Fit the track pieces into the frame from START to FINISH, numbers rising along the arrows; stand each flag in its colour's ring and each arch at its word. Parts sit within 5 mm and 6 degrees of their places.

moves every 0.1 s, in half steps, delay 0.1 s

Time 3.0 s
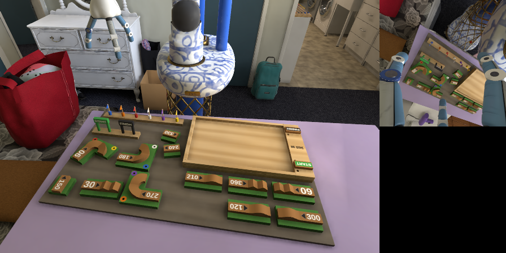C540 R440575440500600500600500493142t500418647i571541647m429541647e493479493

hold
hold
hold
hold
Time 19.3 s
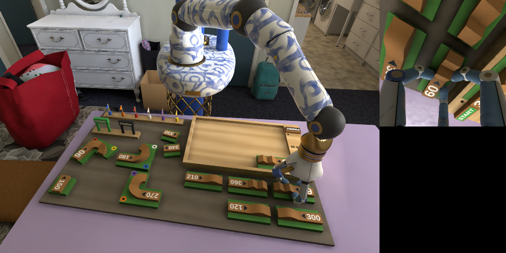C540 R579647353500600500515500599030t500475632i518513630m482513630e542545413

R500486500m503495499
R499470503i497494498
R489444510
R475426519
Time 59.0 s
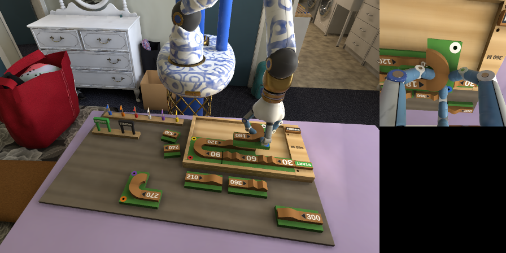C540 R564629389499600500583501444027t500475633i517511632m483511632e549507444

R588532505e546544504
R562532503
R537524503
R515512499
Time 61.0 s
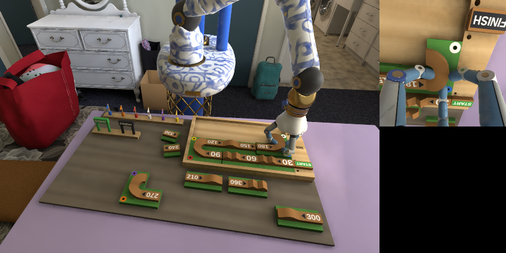C540 R582642390499600500584501445027t500475633i517511631m483510632e560521443

R500506500
R500502500
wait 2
Rt500506496i499496498m502496498
Rt500501500i499500500m501500500
Rt500499500i501500500m499500500
R500498500t500498500i502501500m498501500
Rt500497500i503501500m497501500
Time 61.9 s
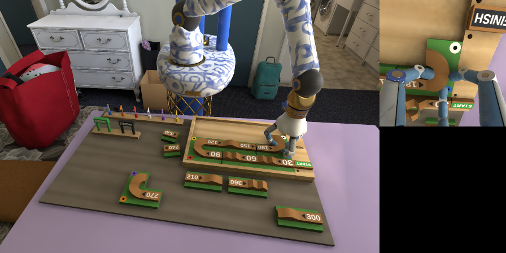C540 R582643390499600500584501445028t500474633i517511631m483511632e561522442

R500494500t500497500i503502500m497502500
R500484500t500496500i504502500m496502500
R498470501t500500499
R493454498501496502500t500498500i506503501m494503501
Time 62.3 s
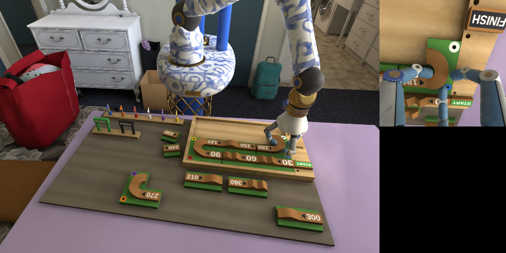C540 R582641390499600500584501445036t500470633i520513631m479513632e560521443

R485444492501488502500i506502501
R467458488502472499500
R447478479502456499500e465476484
R427494469500440500500i501501500
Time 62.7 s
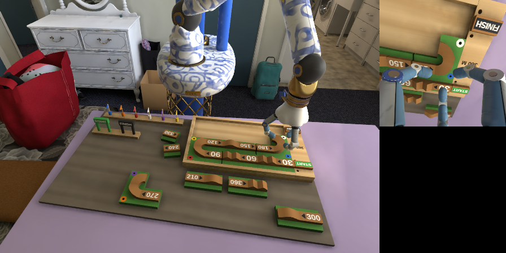C540 R577632388500600501591501457045t500469633i526515632m474515633e556515444

R413498465500426500500
R402500462500418500500
R400500463500418500500
R402500463501416502500
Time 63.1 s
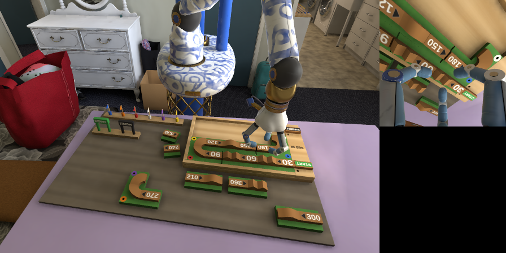C540 R559631381500600500600500510046t500469633i527516632m474515633e544511436

R402498463500416500500
R401500461500416500500e427496463
R402500462500418500500
R402506462501416502500
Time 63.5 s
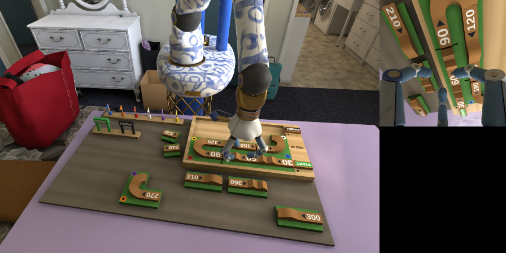C540 R539631372500600500576500564046t500469633i527516632m474515633e528509427

R402512462500418500500
R414528467500428500500
R430540472500440500500
R450540483500458500500e450532470
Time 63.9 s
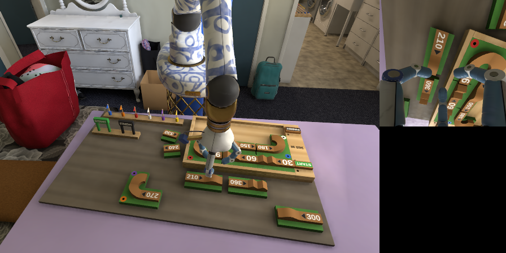C540 R521636365500600501532499595046t500469633i527516632m474515633e513511419

R467530490500474500500e458522480
R484516497498488501500e476512491
hold
hold
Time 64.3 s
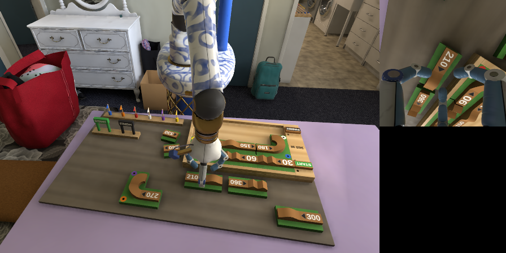C540 R515641363500600501515499599046t500469633i527516632m474515633e504517414

hold
R501506497
R503514497
R501520497e488516489
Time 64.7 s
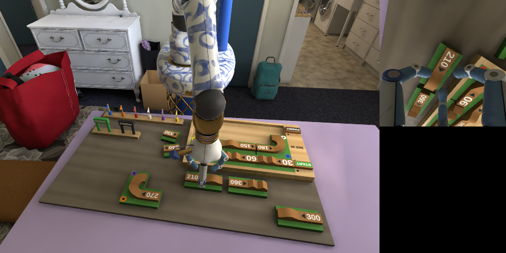C540 R515642362500600500515500599046t500469633i527516632m474515633e504517414

R500522500
R498518501
R500514500t500502500i498499500m503499500
R500510500t500507500i493496500m507496500
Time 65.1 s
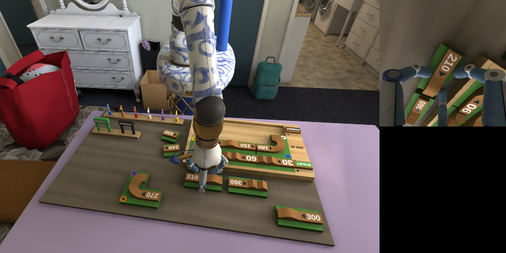C540 R515646362500600500515500599046t500469633i527516632m474515633e503520412

Rt500511500i490494500m510494500
Rt500511500i491494500m504497500
Rt500499499i501500500m505497499
Rt500501498i499498499m502497498
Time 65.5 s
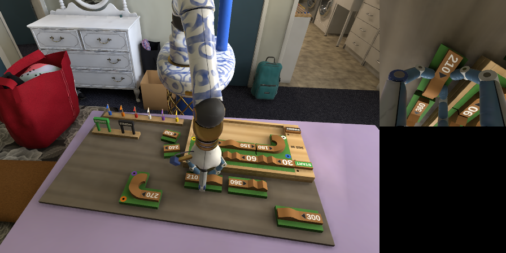C540 R515647362500600500515500599033t500474634i520513633m481513634e503521412

Rt500503496i496495496m506495496
R500500500t500508496i492494495m508494495
R500500500t500508496i492494495m508494495
R500498500t500509496i493494496m506493496
R500486500i496494497
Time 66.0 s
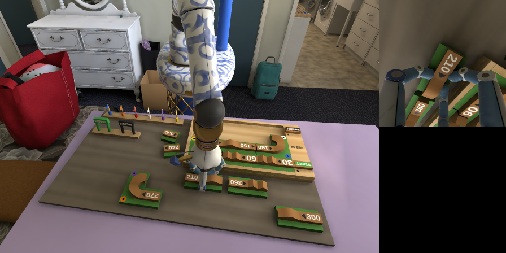C540 R515647362500600500515500599027t500474633i516512631m485512631e503521412

R500470500m503493497
R503446503500506500500i497493497m502493497
R509428508500516500500
R518426515500532500500
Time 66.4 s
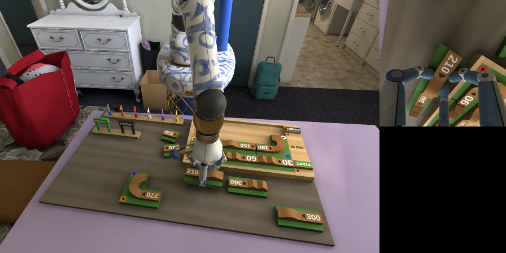C540 R516639362500600500518500598026t500474633i515512631m486511631e503517414

R524440522502546499500i498492497m501492497
R533464525502562499500
R540484531502574499500
R543496535500580500500
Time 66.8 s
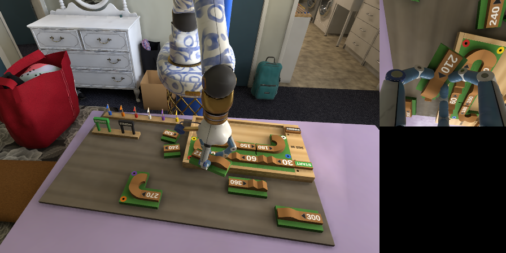C540 R521629367500600500552500585026t500474633i515511631m486511631e507508421

R543498535500580500500
R543498535500580500500t500509495i499492497m500492498e555488522
R543500535502580499500e556490524
R543500535500582500500
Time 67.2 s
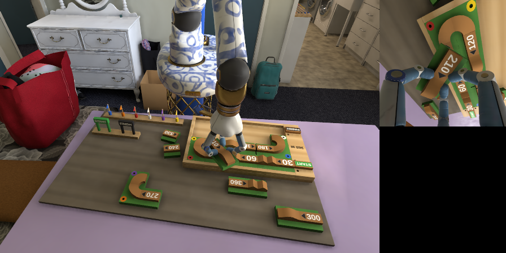C540 R530628375500600500591500542026t500474633i515511631m486511631e517504426

R543498535500582500500
R543498536500580500500
R543500536502580499500i500492497
R543500535502580499500
